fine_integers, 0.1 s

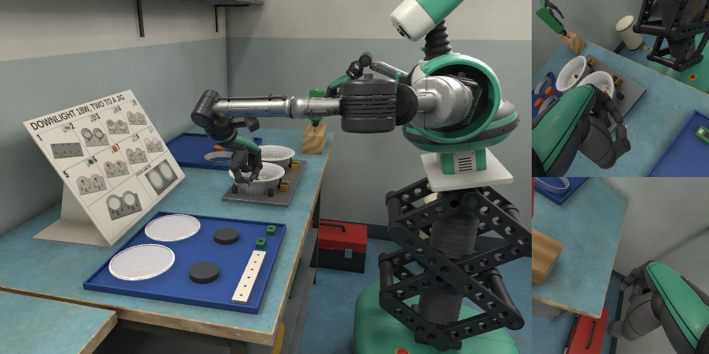R 383 -518 899, 1 -1 -100, 99 -17 1, 35, tips 15 13 125, 15 81 125, 6 43 74, -10 40 66, -22 39 59. L 519 316 864, -6 4 -100, 35 93 2, 0, tips 17 -35 106, 19 -54 108, 7 -43 68, -10 -41 60, -21 -41 55. Base. Camera 263 1178 1229, 22 -91 -36, -97 -24 0
38311,-51840,89866,23939,20156,-24,3466,1451,1251,12477,1463,8087,12527,607,4346,7445,-972,4011,6642,-2157,3912,5945,51943,31645,86435,-5549,-30290,-430,0,1744,-3477,10617,1881,-5392,10792,670,-4345,6838,-951,-4136,6031,-2127,-4053,5458,0,0,0

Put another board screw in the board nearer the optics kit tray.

38304,-51848,89868,23940,20158,-15,3490,1530,1153,12474,1524,8016,12555,608,4357,7476,-977,4096,6584,-2142,3919,5941,52006,28574,86499,-8027,-29670,-451,0,1751,-3693,10502,1881,-5123,10669,663,-4344,6884,-958,-4153,6013,-2093,-4055,5456,-1,0,0
